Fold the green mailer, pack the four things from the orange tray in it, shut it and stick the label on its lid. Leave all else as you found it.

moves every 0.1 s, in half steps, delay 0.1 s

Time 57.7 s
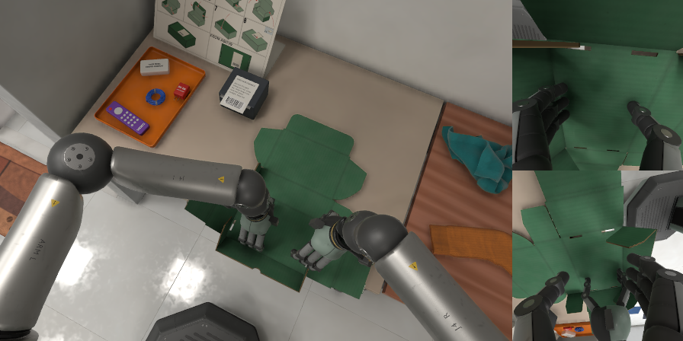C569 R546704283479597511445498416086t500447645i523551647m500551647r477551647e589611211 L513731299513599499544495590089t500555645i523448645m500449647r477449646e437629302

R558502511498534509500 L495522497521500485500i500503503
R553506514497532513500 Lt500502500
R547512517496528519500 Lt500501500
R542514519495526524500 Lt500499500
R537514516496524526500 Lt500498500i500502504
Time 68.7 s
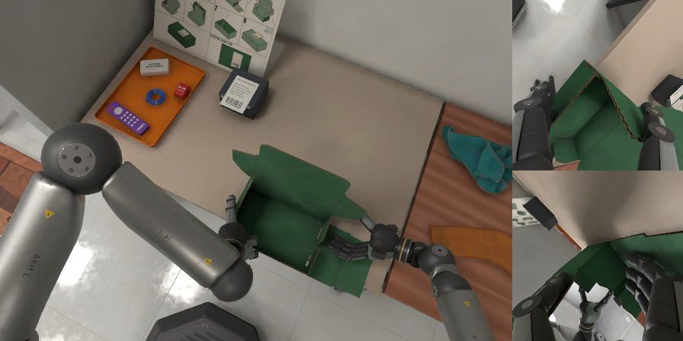C569 R564720293417539540501573432085t500448644i523550647m500551647r477551647e598645197 L499713294509586550475453585126t500576644i523426647m500426647r477424646e447610295

Ri500518497
R496514493501500498500 L517500494497498505500r500504502e525488484
R496514491503500497500t500501501 L540500486494494510500t500499501e557472462
R498514490504500499500i500518497 L557502480486492512500e563472454
Ri500518497 L558506478478490511500r500504501e544494471
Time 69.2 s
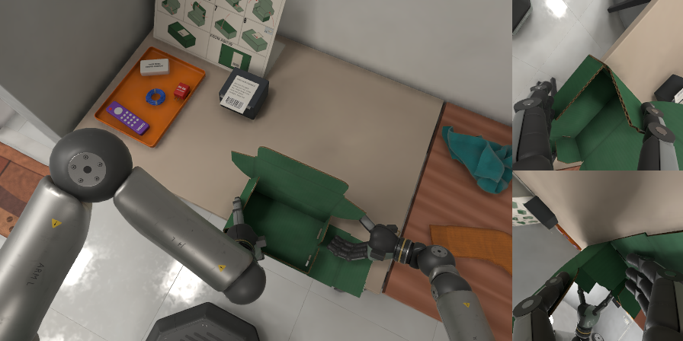C569 R564720292418540541503574433085t500448645i523551647m500551647r477551647e599645196 L504713292503588547475455586126t500576645i523426647m500426647r477425646e453607291

L551512479471488507500e521516493
R495514495 L541516482466490504500
L528520487464494503500t500496502
L518522491461498499500i500501500m500501500
Ri500518497 L499526496469510499500t500495502
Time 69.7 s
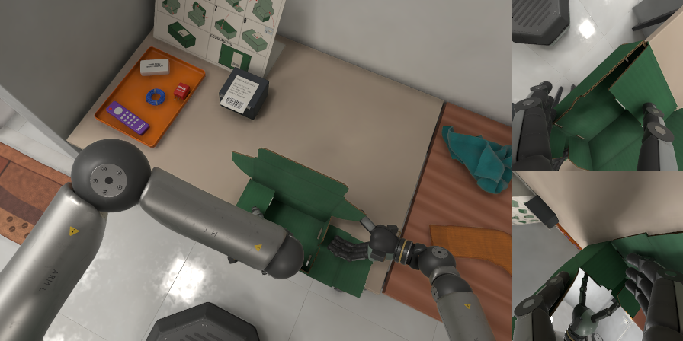C569 R564720292418539541503575434085t500447645i523551646m500551647r477551647e599645196 L515717287495598520470480593126t500578644i523426647m500426647r477428647e458610289

L479530499477522499500t500488505i500506502m500505502r500505502
Rt500501500 L469532499484530500500t500477507i500511503m500511503r500510503
L463530501490534500500t500468507i500515504m500515504r500514504
L459528502489536498500t500476505i500510503m500510503r500510503
L460522504489534497500t500480501i500508501m500508501r500508501
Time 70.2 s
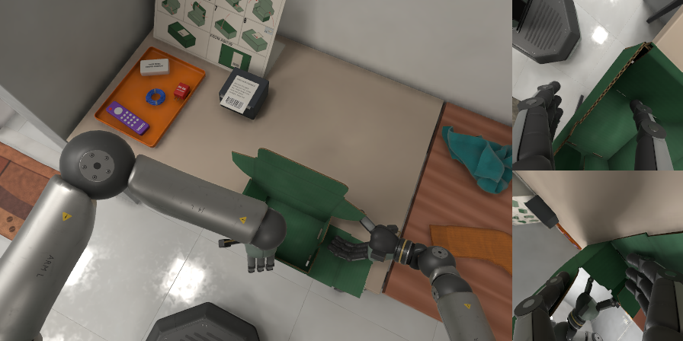C569 R564720292418539541503575434085t500448645i523551646m500551647r477551647e599645196 L510725286497600504494496600100t500556651i523438650m500438650r477439650e451615295

L460520504487534497500t500492500i500503500m500504500r500504500
L464518505487534497500t500490499i500505500m500505500r500505500e466504514
L467524508491534498500t500495498i500503499m500503499r500503499e476502510
L472528511496534499500t500489496i500508499m500508499r500508499e491504504
L477526508498526500500t500491495i500508498m500508498r500508498e499510502
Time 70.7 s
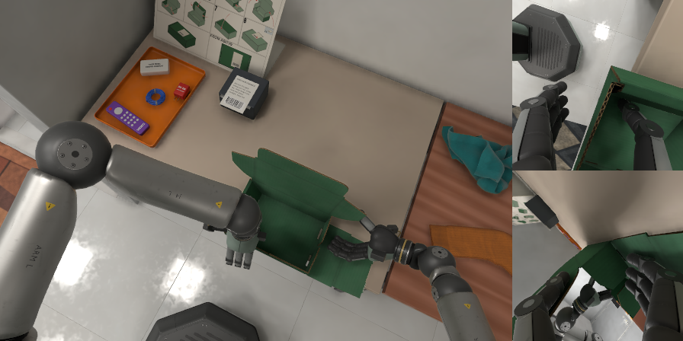C569 R564720292418539541503575434085t500448645i523551646m500551647r477551647e599645196 L501730288499600496526504596076t500540651i523446651m500446651r477447651e441616299

Lt500528494i500490496m500490496r500489496
Lt500535494
Rt500500499 Lt500537493
Ri500518498 Lt500534492
Lt500525492
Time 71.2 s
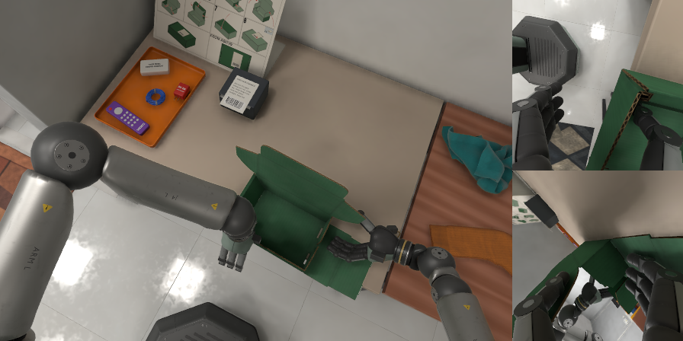C569 R564720292418539541503575434086t500447645i523551646m500551647r477551647e599645196 L499732288499600497535503594107t500563644i523439647m500439647r477439647e440616299

L499508502
Rt500501500 Lt500508497
Lt500502500
Ri500517497 L499502502t500499501i500499500m500498500r500498500
L499502506t500495503
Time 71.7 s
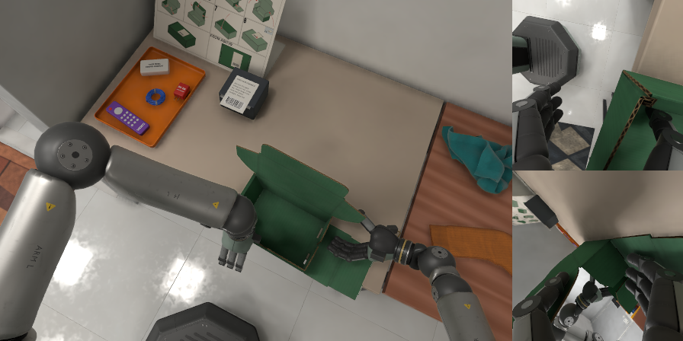C569 R564720292418539541503575433086t500447644i523552647m500551647r477551647e599645196 L499733288499600496535504594125t500580639i523438647m500438647r477438647e441616300

Rt500501501 L502502508t500494504i500497500m500498500r500498500
Ri500516497 L502504510t500492504i500498500
R499514494496506499500 L502506508t500491504m500499500r500499500
R505506486483524496500 Lt500491504
R511496477471538493500 Lt500491504
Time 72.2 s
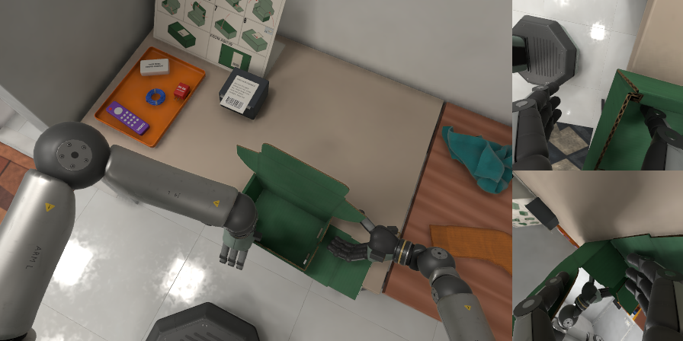C569 R564720292420541543501573432086t500447645i523552647m500551647r477551647e599644195 L499732290499600497534503594120t500573642i523436647m500436647r477436647e441616299

R515486470467544492500 L498508499t500491503
R513480468465544492500i500508498 Lt500491503
R508476465465542490500i500494501 Lt500490503
R504474458462538489500i500487502 Lt500490503
R497472443458534490500i500487502 Lt500489503
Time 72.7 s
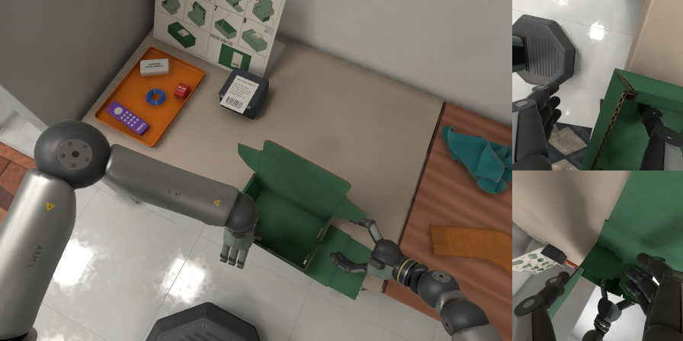C569 R568716284444562555475550417085t500448645i523562645m500551647r477551647e604632178 L500732291499600498534502594118t500571644i523436647m500435647r477435647e441616299

R485472438456528488500i500491501 Lt500488503
R470474445456520488500t500499500 Lt500488503
R453476466458514490500 Lt500487503
R427480495460508489500
R405482517460502489500 Lt500486503
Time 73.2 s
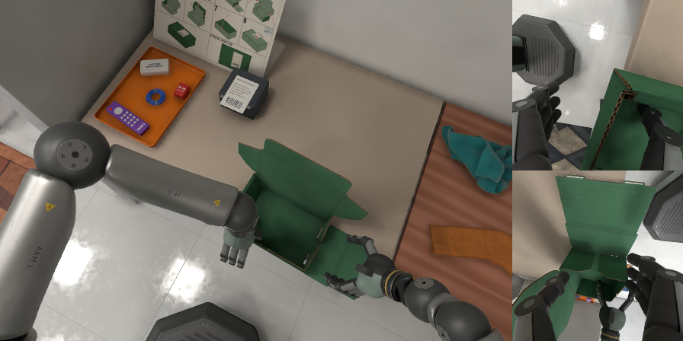C569 R561710271462585536459520411086t500447645i523551647m500551647r477551647e604622174 L500732291499600498534502594117t500570644i523436647m500435647r477435647e441616299

R395484525460500489500 Lt500486503
R394486528460502489500e434456646 Lt500485503
R401492524465502490500e425466633
R414506521471500493500e426484613 Lt500485503
R434532518480500495500
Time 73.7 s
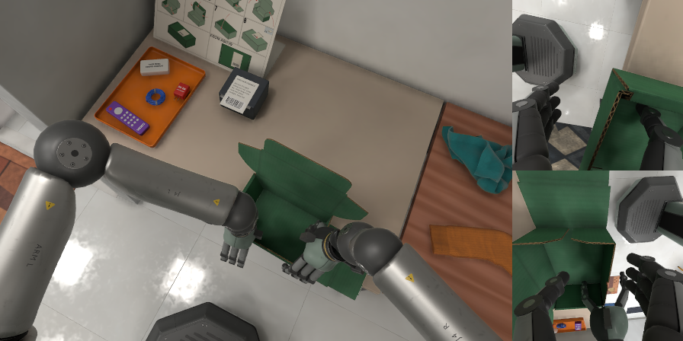C569 R536707277472596504458492409086t500447645i523551647m500551647r477551647e590610209 L500732291500600499534501594115t500568644i523436647m500435647r477435647e441616299

R456560515489500497500
R472582511 Lt500485503
R479590507
R486584503
R492564500 Lt500485503
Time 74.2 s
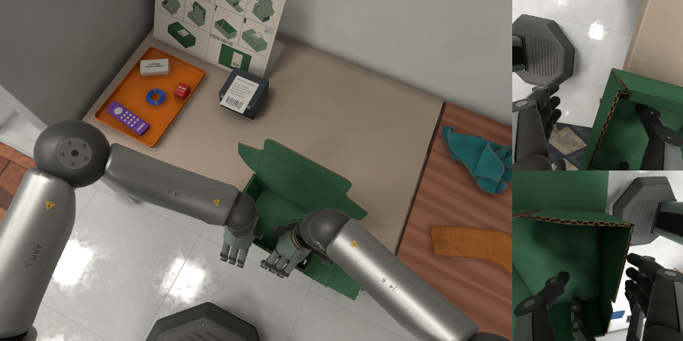C569 R526726280474597497458486410086t500447645i523551647m500551647r477551647e579619226 L500732291500600499534501594114t500567645i523436647m500435647r477435647e441616299

R498532499
Lt500485503
hold
R499518496
Rt500497501 L495510497493502504500t500492501i500502500m500502500r500502500
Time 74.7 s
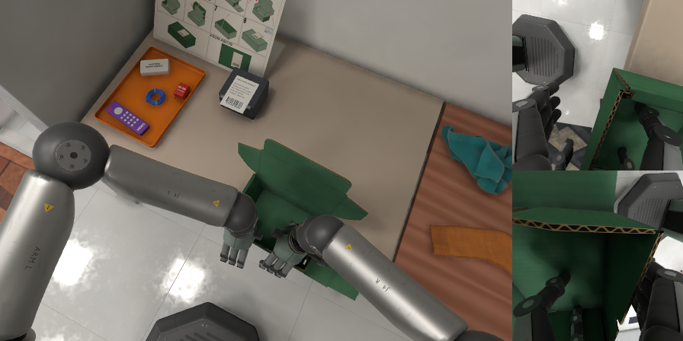C569 R526730281476597501458490410084t500449644i523551647m500551647r477551647e579623227 L500732291500600499534501594113t500566645i523436647m500435647r477435647e441616299

R497520495 L491506504493508506500t500494501
R496524493t500496501 L488502511494514508500t500489502i500506501m500505501r500506501
R496528493 L486498518496516507500t500478502i500511502m500511502r500511502
R496530491t500495501 L486496520498516507500t500478502i500511502m500511502r500511502
L489498513t500472500i500513501m500514501r500513501
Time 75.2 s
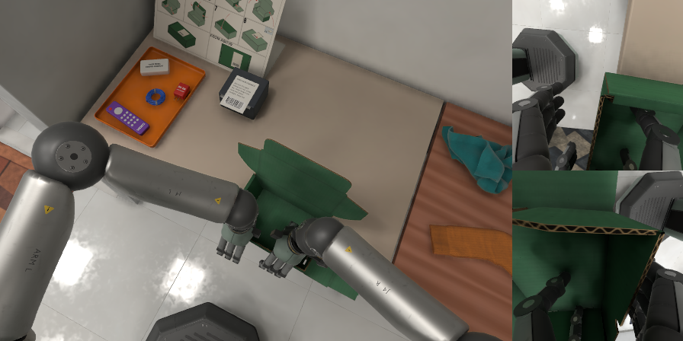C569 R526730281476597503457492410083t500450644i523551647m500551647r477551647e580623227 L498731294496600498545503589095t500556646i523444648m500443648r477444648e441614299

Rt500494501 Lt500477498i500511500m500512500r500511500
R498530492 Lt500483498i500508500r500508500
R499500502500500500500t500494501 L498500499500500500500t500488498i500503500m500503500r500503500
hold
R498500500t500497501
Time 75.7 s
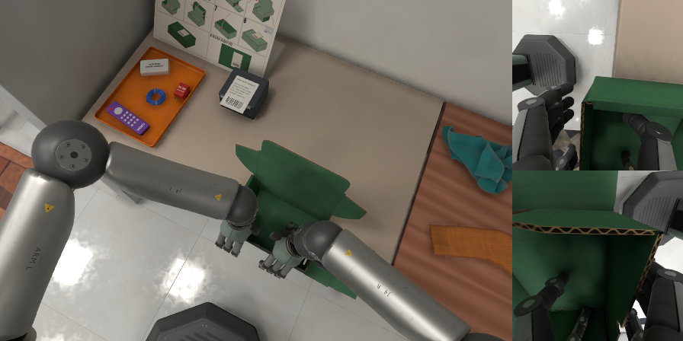C569 R526731281478597506457496410087t500446645i523551647m500551647r477551647e580623226 L497731295496600498548504588063t500537646i523456648m500456648r477456648e441614299

Rt500502500 Lt500496499i500502499m500502499r500502499
hold
Rt500504500 Lt500512499i500502498m500501498r500502498
Lt500519499i500497499m500497499r500497499
R500514490491500504500t500503500 L497498503500502502500t500524499i500493500m500493500r500493500
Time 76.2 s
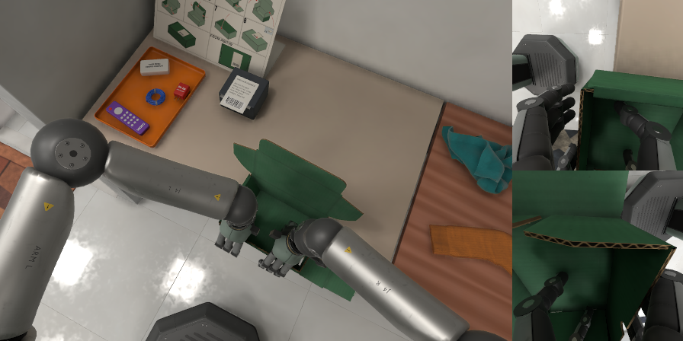C569 R525731281477597504457494410087t500446645i523551647m500551647r477551647e580623226 L497731295495600498548504588061t500537645i523458647m500458647r477458647e441613299

R500530482483498506500t500504500 L492494508501508506500t500517499i500502500m500502500r500502500
R501538479483498506500t500504500 L489496513502508508500t500509499i500501500m500501500r500501500
R503540479t500506501 L490500517502502508500t500507499i500498499m500498499r500498499
Rt500508502 L490502517504500507500t500508499i500492500m500492500r500492500
R506538482t500510502 L490502517504500507500t500503500i500497500m500497500r500497500e508506498
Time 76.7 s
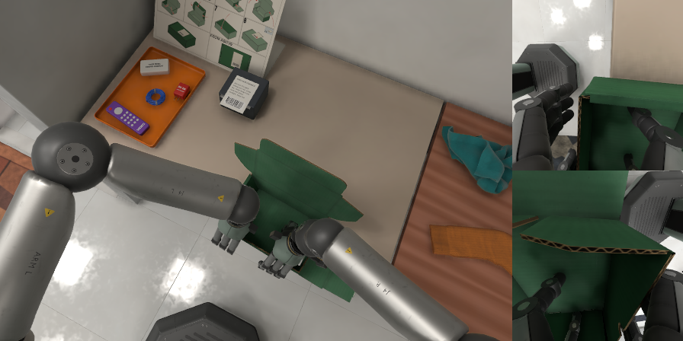C569 R525731281476597503458492409091t500442643i523551647m500551647r477551647e580624226 L495730297490600500551505586084t500556644i523455647m500454647r477454647e443612298

R507538480t500511503 L488500517504500509500t500503500i500497500m500497500r500497500e504512501
R509538479t500511503 L480498521507498511500i500498500m500498500r500498500e504512501
R513538476t500512503 L475498523509496512500t500503501e502510501
R517538475t500513503 L473498523509496510500t500502501e500510502
R513530478t500514503 L487498513502496501500
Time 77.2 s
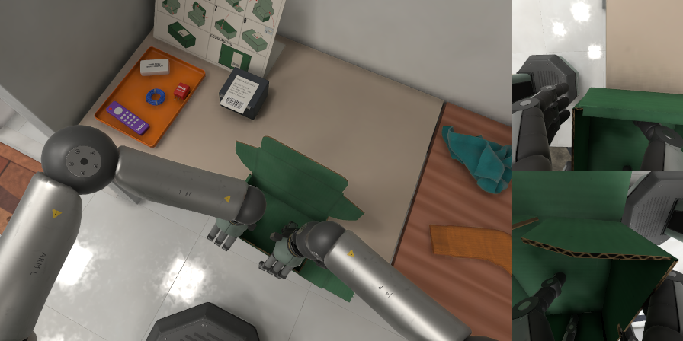C569 R525731280475597505460494409090t500443643i523551647m500551647r477551647e581624225 L491729300482598505553505585089t500556645i523450647m500450647r477450647e445615297

R506520484t500515503 L504500501494494491500t500501500
R503518487t500516503 L506502499494494491500t500501500
R503518487t500517503 L503500497
Rt500516502 Lt500499500
hold
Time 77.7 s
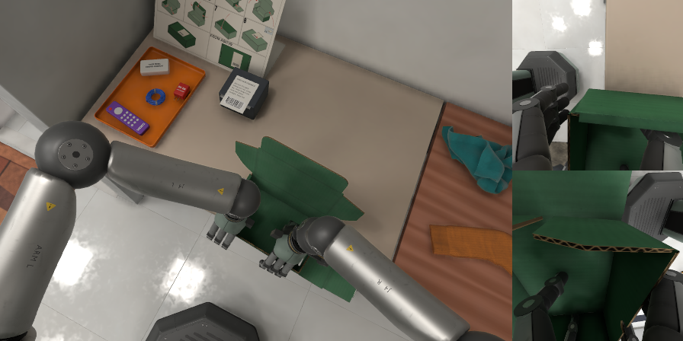C569 R526730281475597502459491409087t500445645i523551647m500551647r477551647e580624226 L492730301486599502552506585089t500556645i523449647m500449647r477449647e442616299

Rt500516501 Lt500498500
L502478500495500497500t500498500
L507448502490500494500t500497500
Rt500517500 L513424513483500496500
Ri500499500 L517410529477500497500
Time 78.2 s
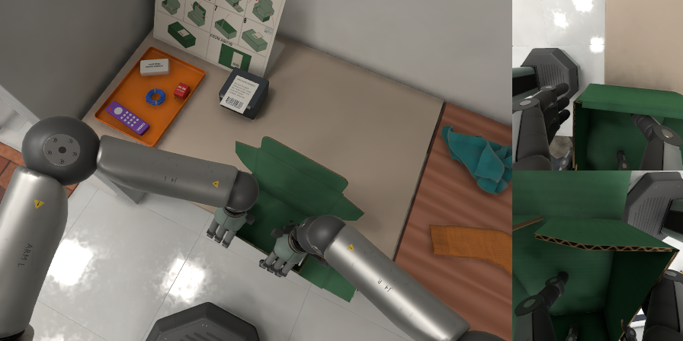C569 R526730281475597501459491409087t500446646i523551647m500551647r477551647e580624226 L493722301489599497551509585087t500554645i523449647m500449647r477449647e439613299

R501514479t500517500 L511422536479498499500
R501502477 L493454532487498499500
R499488480t500515500 L486480520494500499500
R497478486t500510500
R497476495t500497500
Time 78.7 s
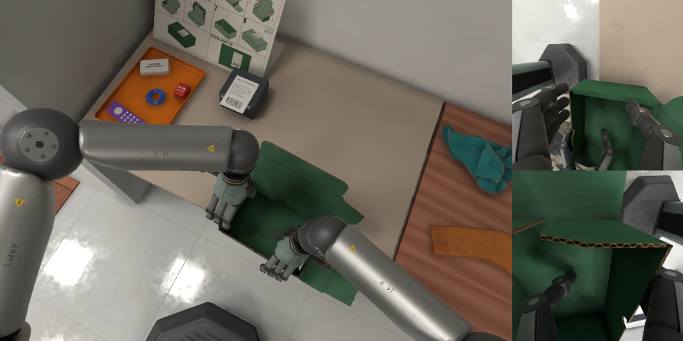C569 R526729278474597497458486410073t500460645i523551646m500551647r477551647e581623226 L493708308490598484551519584086t500553645i523449647m500449647r477449647e435606299

Rt500489500 L499498496
Rt500487499
hold
hold
Rt500497500
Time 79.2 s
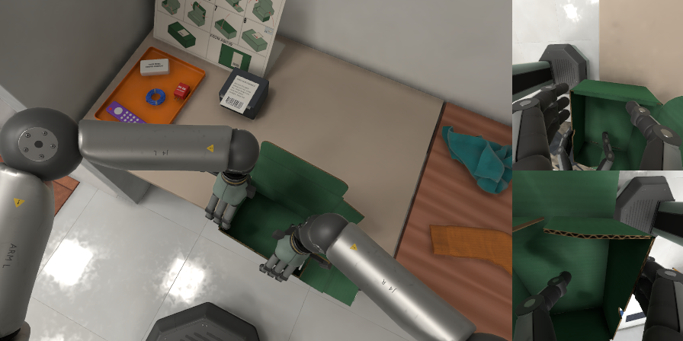C569 R526726278473596496458484410083t500450645i523551647m500551647r477551647e581622225 L493708308490598484551519584086t500553645i523449647m500449647r477449647e435606299

hold
L497502497
hold
L498500499
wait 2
L495502487500498500500
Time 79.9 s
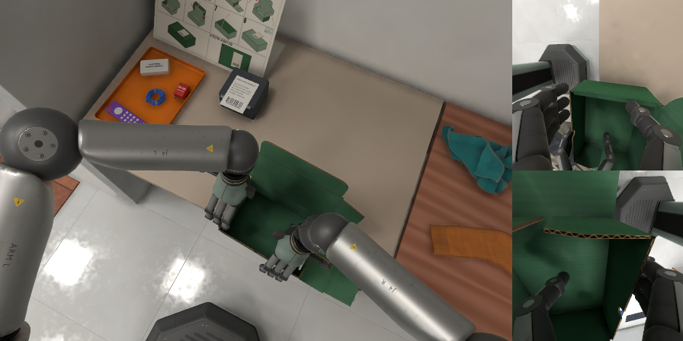C569 R526726278473596496458484410086t500447645i523551647m500551647r477551647e581622225 L493709308490598484551519584086t500553645i523449647m500449647r477449647e435606299

L492506475
L495510481500498500500
L498514490
L499522496
L497530495
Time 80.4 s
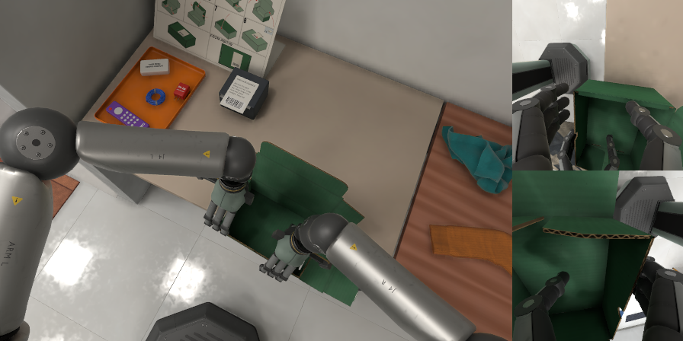C569 R526726278473596496458484410086t500447645i523551647m500551647r477551647e581622225 L492711305490598484550519585085t500552645i523449647m500449647r477449647e434608299

L492540492e511522503
L489548490t500502501e515526503
L487548491
L487546491t500504502
hold
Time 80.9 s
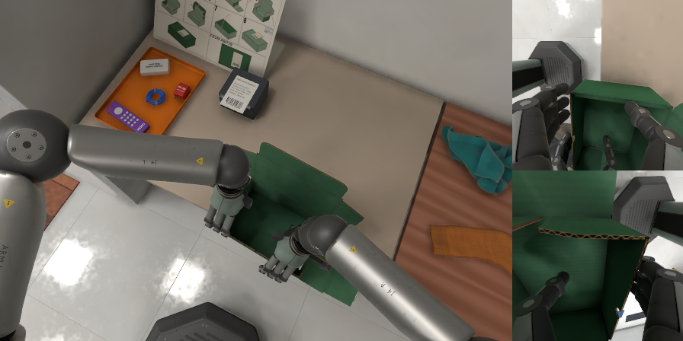C569 R525726277474596496458485410086t500447645i523551647m500551647r477551647e580622226 L493712305494599490550511586084t500551643i523449647m500449647r477449647e432608300

hold
R497456495e505468488 Lt500505503
R494412485502500500500e512442472 L490538492
R497402480504502501500e519442460 L493510496t500507503
R507422478507502502500 L497484495482504509500
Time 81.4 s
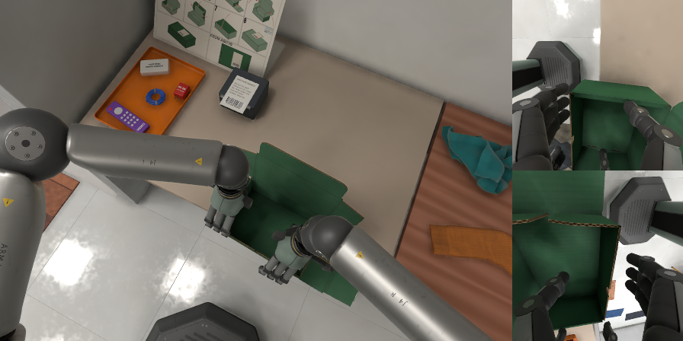C569 R525715275474596497458486410086t500447645i523551647m500551647r477551647e582616223 L493712305494599491550511586083t500550645i523449647m500449647r477449647e431607300

R532448470514506509500 L508482484481506498500
R555478454524510513500 L517490461485506487500t500501500
R574496441529512516500 L525506440487508479500t500497499
R587504436529510516500 L529522433488510474500
R592512439526506514500e546546341 L531546449491506480500
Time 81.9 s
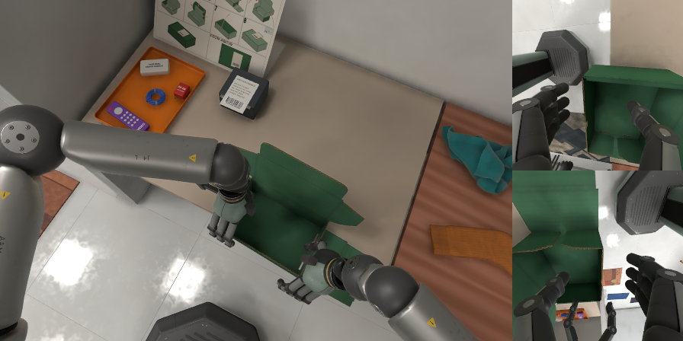C569 R537706265464592517452498412086t500447645i523551647m500551647r477551647e598615196 L497712296503598479557516581087t500554646i523449647m500449647r477449647e428609301

R590518439524504515500e527548341 L531568468t500499499
R581528435524502515500e510554347 L528574479497500497500
R573540427524500515500 L522568482
R564548423523498517500 L509554487
R557554422523498517500 L499542494
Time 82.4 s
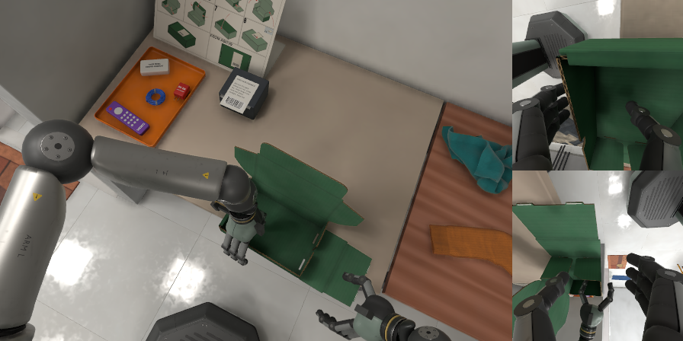C569 R559713248452579539450511414086t500447645i523551647m500551647r477551647e604629153 L505729288509596475559515579086t500553645i523449647m500449647r477449647e432622303

R552554426522496515500 L496524499
R548558435520496514500 L493522498
R537570458515498511500 Lt500502501
R522580480508498506500 Lt500503501
R508582498e515518546 Le515512501
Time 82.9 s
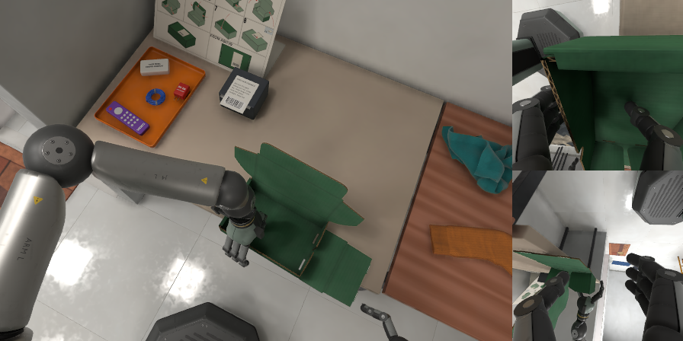C569 R571730232441563550450520416086t500447645i523551647m500551647r477551647e599637134 L506731288512597479559510580083t500550644i523449647m500449647r477449647e432624303

R495574512 Lt500505502
R473552523
R457520533 Lt500507501
R467468525498502500500
R487426515494502501500 Lt500508501
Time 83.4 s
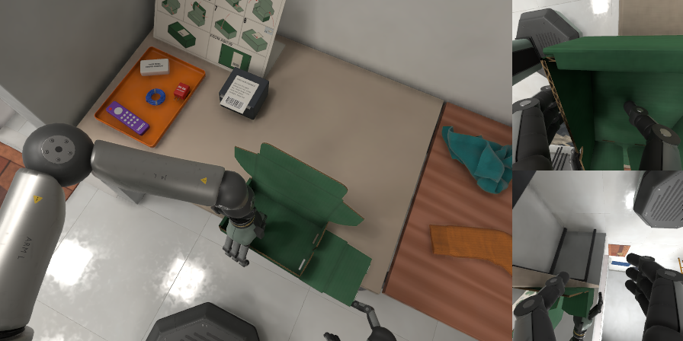C569 R566742237440563550450520416086t500447645i523551647m500551647r477551647e602641146 L506731288513597479559510580082t500549645i523449647m500449647r477449647e431624303

R491408514491500504500
R482408519487500505500 Lt500509501
R476412527483500504500 Lt500509500
R467416535480500503500
R459424543482500500500
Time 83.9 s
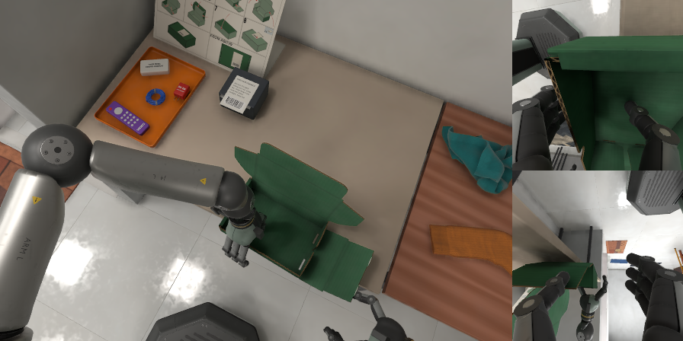C569 R561719242439566543448508415085t500448645i523551647m500551647r477551647e601637141 L505730288513597479559509580084t500551646i523449647m500449647r477449647e431624303

R452432549483500496500 Lt500510500
R445444554486500491500 Lt500510499
R438454560488500486500
R437464561489500482500 Lt500511499
R442474557489500482500
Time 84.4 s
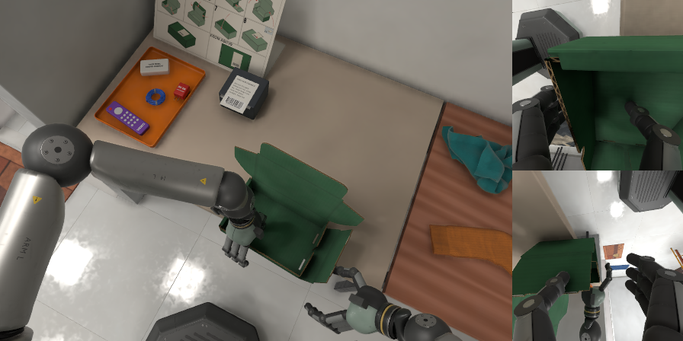C569 R548703255445577533448500415085t500448645i523551647m500551647r477551647e604632157 L505730288512597479559510580084t500551645i523449647m500449647r477449647e431624303

R461486536493498489500
hold
R500498500
Lt500512500
R498500500500500500500
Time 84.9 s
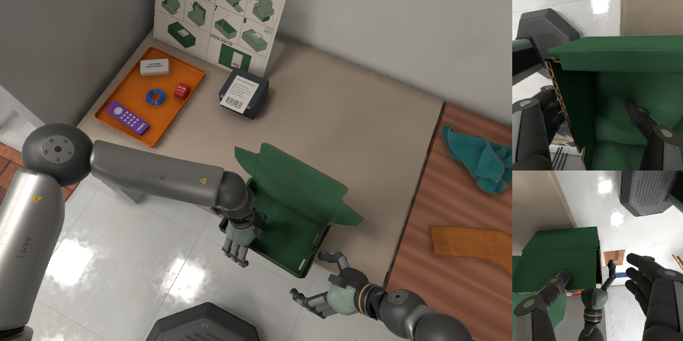C569 R542701261451582529449500414085t500447645i523551647m500551647r477551647e605629171 L505731288512597479559510580085t500552645i523449647m500449647r477449647e431624303

Rt500500499
R486502510497500495500e496488528 Lt500512499
R463506525490500486500e491478574
R447514536486500477500e480474612
R445524538483500473500e465472628
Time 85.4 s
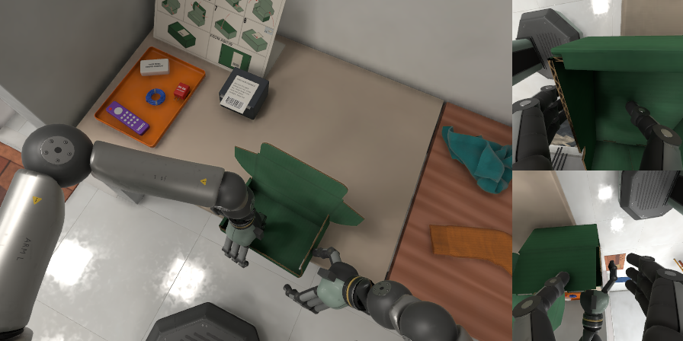C569 R537702264457586526448500414085t500447644i523551647m500551647r477551647e604627179 L505730288512597479559510580085t500552645i523449647m500449647r477449647e431624303

R451534535483498471500t500500501
R460546528482498469500
R470556522482500469500
R485564514483500471500
R499564506484500475500
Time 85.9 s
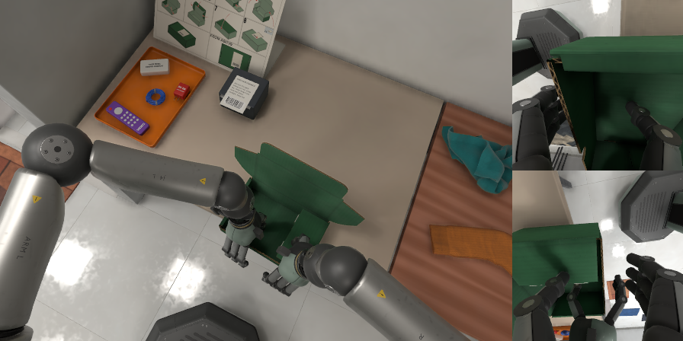C569 R527714271483598511448501414085t500448645i523551647m500551647r477551647e591622212 L505730288513597479560510580085t500552645i523449647m500449647r477449647e431624303

R510562500483500480500
R517556494484500485500
R520550491486498491500
R517534494489500497500
hold
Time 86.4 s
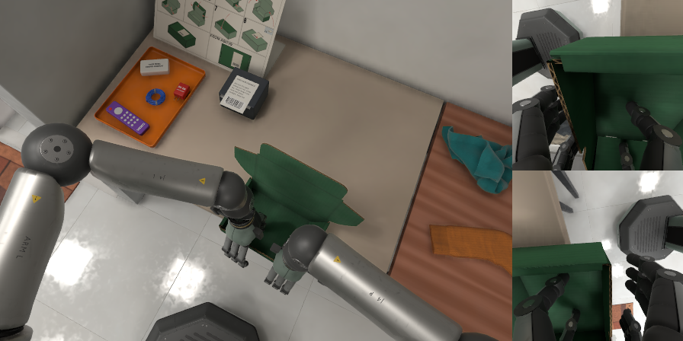C569 R531728270498600497449496414086t500447645i523551647m500551647r477551647e581626226 L505731288513597479560510580086t500553645i523449647m500449647r477449647e431624303

R504504499
hold
hold
hold
R510502498495500495500e488492511 L496530499
R517504496491500488500e477478522 L494540499
